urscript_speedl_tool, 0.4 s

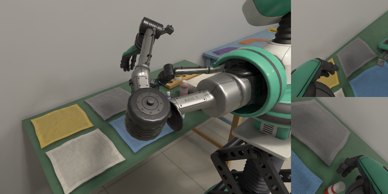R 17 643 1020, 0 100 0, -68 0 74, 66, tips 15 7 125, 24 87 125, 7 87 125, -10 40 66, -21 39 60. L -42 363 781, 0 100 0, 62 0 -79, 96, tips 15 12 123, 21 -106 124, 4 -106 125, -13 -107 122, -28 -104 102. Base. Camera 694, -2 53 85, 100 4 0

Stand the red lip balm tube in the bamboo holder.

speedl(in_tool([0.001, -0.008, 0.002, 0.00, 0.00, 0.00]), a=5) # right
rq_move(111) # right
set_thumb([0.000, 0.014, 0.000]) # right
set_index([0.000, -0.019, 0.000]) # right
set_middle([0.000, -0.020, 0.000]) # right
set_ring([0.000, 0.000, 0.000]) # right
set_little([0.000, 0.000, 0.000]) # right
speedl(in_tool([0.000, 0.000, 0.000, 0.00, 0.00, 0.00]), a=5) # left
rq_move(0) # left
set_thumb([0.000, 0.000, 0.000]) # left
set_index([0.000, 0.000, 0.000]) # left
set_middle([0.000, 0.000, 0.000]) # left
set_ring([0.000, 0.000, 0.000]) # left
set_little([0.000, 0.000, 0.000]) # left
set_base([0.000, 0.000, 0.000])
